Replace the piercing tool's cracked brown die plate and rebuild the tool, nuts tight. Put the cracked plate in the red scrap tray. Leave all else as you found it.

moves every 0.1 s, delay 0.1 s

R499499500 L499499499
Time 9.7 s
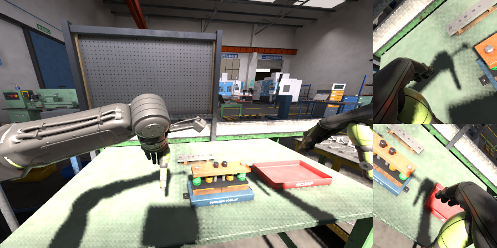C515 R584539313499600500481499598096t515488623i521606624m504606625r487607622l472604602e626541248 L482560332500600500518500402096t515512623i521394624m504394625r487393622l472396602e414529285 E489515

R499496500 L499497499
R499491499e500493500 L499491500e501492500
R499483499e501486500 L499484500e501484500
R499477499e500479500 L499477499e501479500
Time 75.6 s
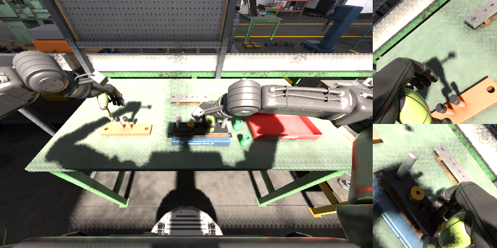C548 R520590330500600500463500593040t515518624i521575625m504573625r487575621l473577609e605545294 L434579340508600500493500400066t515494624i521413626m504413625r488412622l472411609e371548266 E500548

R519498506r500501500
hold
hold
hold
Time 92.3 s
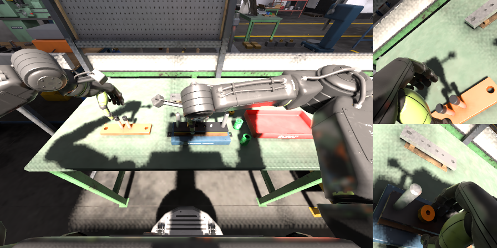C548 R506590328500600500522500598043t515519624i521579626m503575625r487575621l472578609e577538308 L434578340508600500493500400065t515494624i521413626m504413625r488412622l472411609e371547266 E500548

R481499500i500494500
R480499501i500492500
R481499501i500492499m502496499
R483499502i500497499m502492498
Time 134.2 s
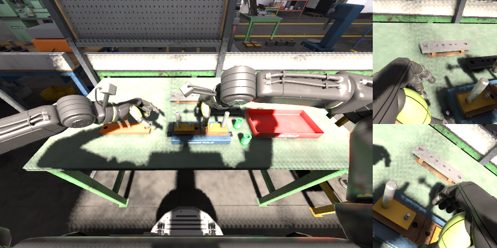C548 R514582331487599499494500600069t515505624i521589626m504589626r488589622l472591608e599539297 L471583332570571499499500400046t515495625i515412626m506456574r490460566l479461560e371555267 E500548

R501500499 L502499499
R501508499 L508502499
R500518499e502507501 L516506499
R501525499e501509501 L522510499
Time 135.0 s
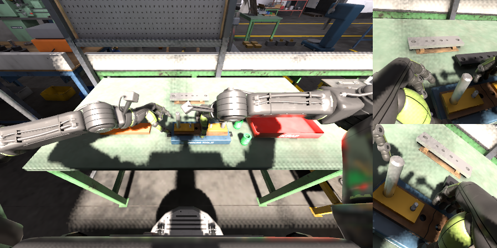C548 R514596331487599499494500600069t515505624i521589626m504589626r488589622l472591608e599546298 L485590332570571499499500400046t515495625i515412626m506456574r490460566l479461560e379561280 E500548

L520511499
L516510499
L511508499500500499500
L505505499
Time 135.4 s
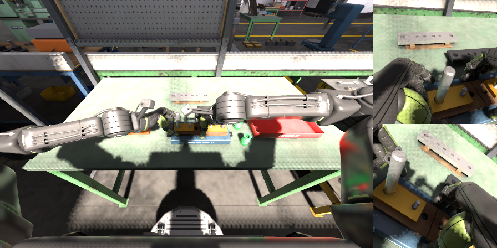C548 R514596331487599500494500600069t515505624i521589626m504589626r488589622l473591608e599546298 L492594332571571499499500400046t515495625i515412626m506456574r490460566l479461560e384566285 E500548

hold
L500499499
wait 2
L500501499
L500503499
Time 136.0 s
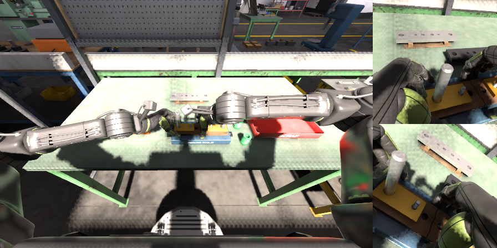C548 R514596331487599500494500600069t515505624i521589626m504589626r488589622l472591608e599546298 L492595332571570499499500400046t515495625i515412626m506456574r490460566l479461560e384566285 E500548

L500504500
L501503500
L501503499
L500503499
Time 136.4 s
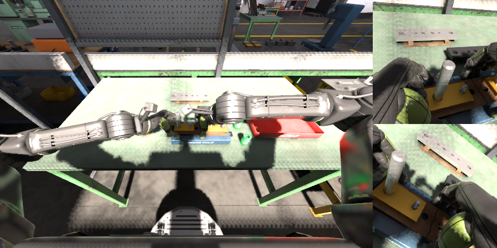C548 R514596331487599500494500600069t515505624i521589626m504589626r488589622l472591608e599546298 L492597332571570499499500400046t515495625i515412626m506456574r490460566l479461560e384568285 E500548

L500503499
L500503499
L501504499500500501500
L501499499
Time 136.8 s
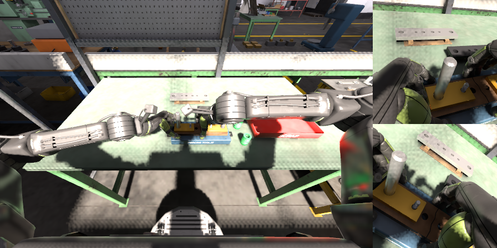C548 R514596331487599500494500600069t515505624i521589626m504589626r488589622l472591608e599546299 L492598332571570499499500400046t517495625i516412626m506456574r490460566l479461560e384568285 E500548

Lt498499500
hold
hold
hold
L500499499i499500500
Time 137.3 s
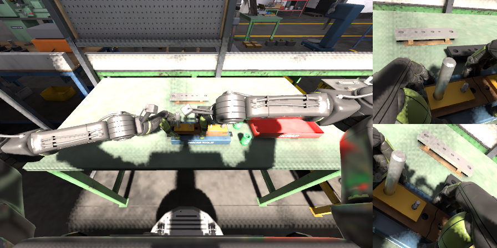C548 R514596331487599500494500600069t515505624i521589626m504589626r488589622l472591608e599546298 L492598332570571499499500400045t516495625i515412626m506456574r490460566l479461560e384568285 E500548

Lt499496500i499504500
L500499499
Li500504500
Lt500496500i500504500
Li500504500
Li500504500
Lt499497500i500505500
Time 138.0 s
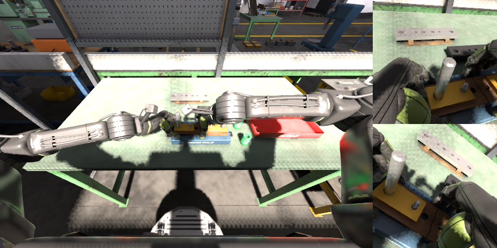C548 R514596331487599500494500600069t515505624i521589626m504589626r488589622l472591608e599546298 L492598332570571499499500400037t515489625i515418626m506456574r490460566l479461560e384568285 E500548

Lt499497500i500500499
Lt499500500i500501500
Lt500487499i501513499m500500498r500500498l500500499
Lt501475496i502526496m500500497r500500497l501500497
Lt502466492i503534491m500500497r500500497
Lm500500497r500500497l501499497
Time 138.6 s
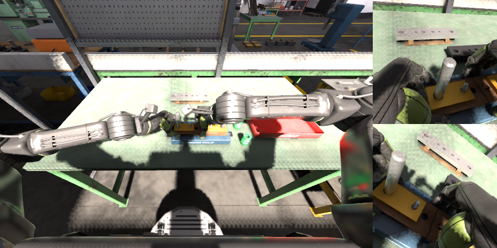C548 R514596331487599500494500600069t515505624i521589626m504589626r488589622l472591608e599546298 L492598332570571499499500400034t515487624i515420625m506456572r490460564l479461557e384568285 E500548

Lt502464491i504535490m500500497r500500497l501499497
Lm500500497r500500497
Lm500500497r500500497l500500498
hold
L500498499m500500497r500499497l500500498
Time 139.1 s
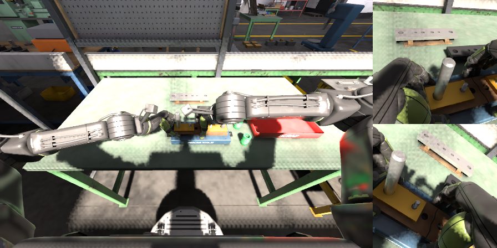C548 R514596331487599500494500600069t515505624i521589626m504589626r488589622l472591608e599546298 L492597332571571499498500400033t515487625i514420625m506456567r490460559l479460554e384568285 E500548

L500496499500499500500
L500493499m500500497l500499498
L500490499
L500490499m500499498r500499499
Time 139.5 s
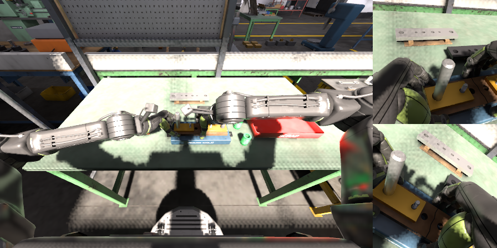C548 R514596331487599499494500600069t515505624i521589626m504589626r488589622l472591608e599546298 L492597331570571499499499400033t513487625i513420625m506456564r490459557l478459552e384567285 E500548

hold
hold
L499495499t505465491r499499499l500499499
hold
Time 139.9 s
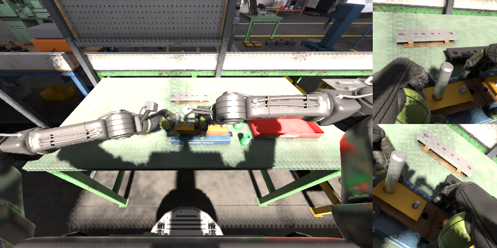C548 R514596331487599500494500600069t515505624i521589626m504589626r488589622l472591608e599546298 L492596331570571499499500400034t513487625i513420625m506455563r490458556l478459551e384567285 E500548

Rt500506500i500496500m500495500r500495500l500493501
hold
Rt500506500i500496500m500495500r500495500l500494500
Rt500505500i500496500m500495500r500495500l500496500
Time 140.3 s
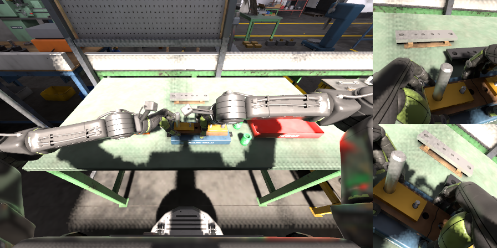C548 R514596331487599500494500600060t515510624i521586626m504585626r488585622l473584609e599546298 L492595331570571499499500400034t514487625i513420625m506455563r490457556l478458551e384567285 E500548

Rt500504500i500496500m500495500r500495500l500495500
Rt500504500i500501500m500500499r500495500l500495500
Rt499500500i499500500m500499499r500500499l500499500
Rt501519497i499490499m500494498r500498500
Rt503538490i499478497m500487498r500495499
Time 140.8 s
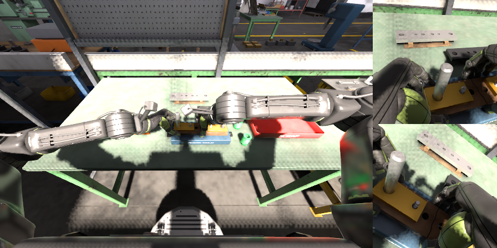C548 R514596331487599500494500600054t515514624i521584626m504583625r487582621l473580609e599546298 L492595331571571499499500400034t514487625i513420625m506455563r490457556l478458551e384567285 E500548

Rt505550480i500471494m500483496r500492499
Rt505549481
Rt505550479i500470493m500481496r501492499l500498500
hold
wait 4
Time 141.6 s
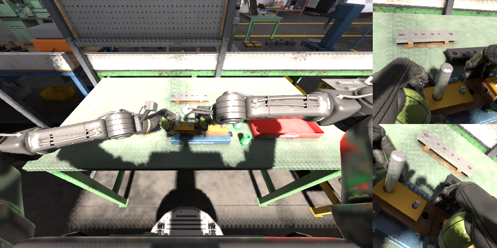C548 R514596331487599499494500600051t516517624i521583625m504582625r488582621l473578609e599546298 L492595331570571499499500400034t514487625i513420625m506455563r490457556l478458551e384567285 E500548

R499499498
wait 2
R499497498 L499499499
R499495498500500499500 L499501499
R499494499501500498500 L499501499
R499492499501500498500
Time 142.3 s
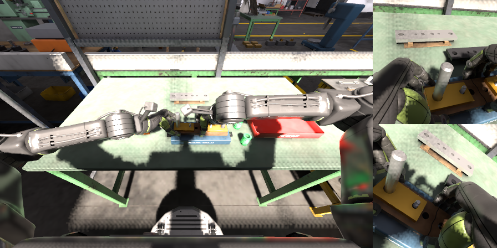C548 R514596331488599499494501600051t516517624i521583625m504583625r488582621l473578609e598545298 L492596331571571499499500400034t514487625i513421625m506455563r490457556l478458551e384567285 E500548

R499490499
R499489499501500499500
hold
hold
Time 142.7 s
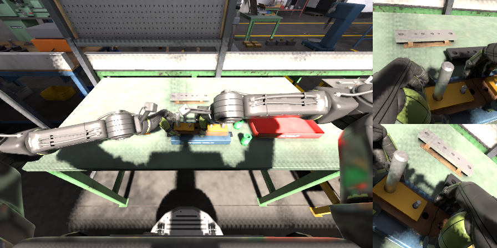C548 R514596330491600499494501600051t516517624i521583625m504583625r488582621l473578609e597545299 L492596331571571499499500400034t514487625i513421625m506455563r490457556l478458551e384567284 E500548

hold
R500490499 L500499498
R500487499 L500497498
R500485500 L500495498
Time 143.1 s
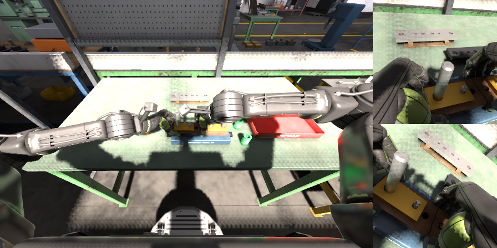C548 R514595330491600498494501600051t516517624i521583625m504583625r488582621l473578609e597544299 L492596331571571499499500400034t514487625i513421625m506455563r490457556l478458551e384567284 E500548

R500484500 L500494498
R500485500 L500494498
R500487500 L500493498
R500483500 L500493498
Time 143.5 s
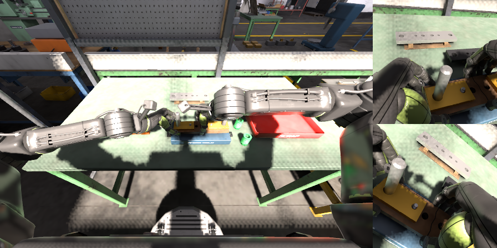C548 R514593331491600499493500600051t516516624i521583625m504582625r488581621l473578609e597543299 L492594331571571499499500400034t514486625i513420625m506455563r490457556l478458551e384566285 E500548

R500483500 L500493498
R500486499501500500500 L500494498
R500488499 L500494499
R500488499 L500494499
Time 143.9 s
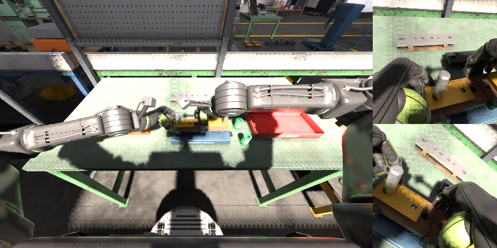C548 R514589331491600499493500600051t516516624i521583625m504582625r488581621l473578609e597541298 L492591331571571499499500400034t515487625i513420625m506455563r490457556l478458551e384565285 E500548

R500489499 L500493498
R500489499 L500494498
R500489499 L500493498
R500489499 L500493498
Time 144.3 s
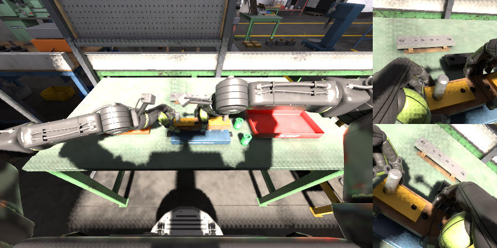C548 R514587331491600499493500600051t516516624i521583625m504582625r488581621l473578609e597540298 L492589331571571499499500400034t515486625i513420625m506455563r490457556l478458551e384564285 E500548

R500489499 L500493499
R500489499 L500493499t503465491r500499500
R500489499 L500493498
R500489500 L500494498
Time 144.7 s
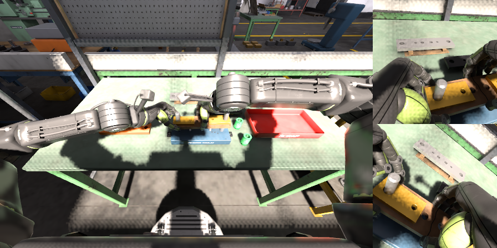C548 R514585331491600499493500600051t516516624i521583625m504582625r488581621l473578609e597539298 L492586331571571499499500400034t514486625i513420625m506455563r490457556l478458551e384562286 E500548

R500488500 L500494499
R500488499 L500493499
R500488499 L500493498
R500488499 L500494498
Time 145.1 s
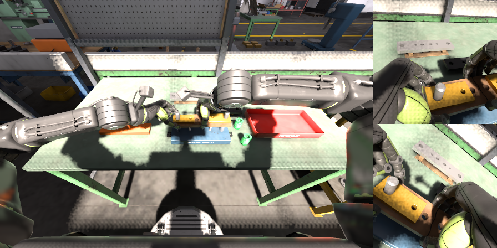C548 R514583331491600499493500600051t516516624i521583625m504582626r488581621l473578609e597538298 L492584331570571499499500400034t514486625i513420625m506455563r490457556l478458551e384561286 E500548

R500488499 L500494499
R500487499 L500493499e499493501
R500487499e500494499 L500493498
R500488499e500494499 L500493498
